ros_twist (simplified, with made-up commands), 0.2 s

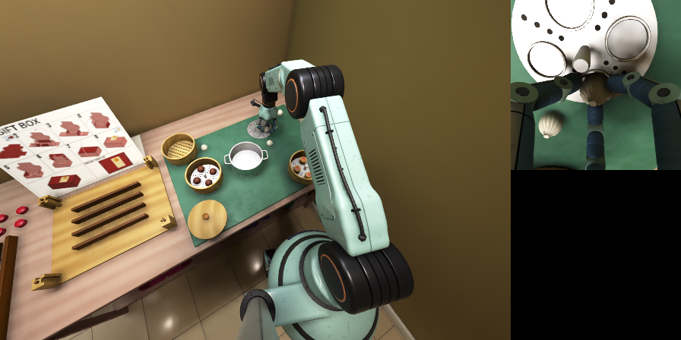R 635 39 34, -4 -1 -100, 23 -97 0, 29, tips 0 -24 146, 19 10 146, -20 10 146. Base. Camera 33 199 705, 48 -8 -87, -16 -99 0

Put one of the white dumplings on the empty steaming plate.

twist: {linear: {x: -0.011, y: 0.002, z: 0.073}, angular: {x: 0.00, y: 0.00, z: 0.00}}
gripper: {position: 0.052}
thumb: {thumb_x: 0.000, thumb_y: -0.035, thumb_z: 0.000}
index: {index_x: 0.043, index_y: 0.026, index_z: 0.003}
middle: {middle_x: -0.048, middle_y: 0.029, middle_z: 0.000}
cmd_vel: {linear: {x: 0.000, y: 0.000}, angular: {z: 0.00}}
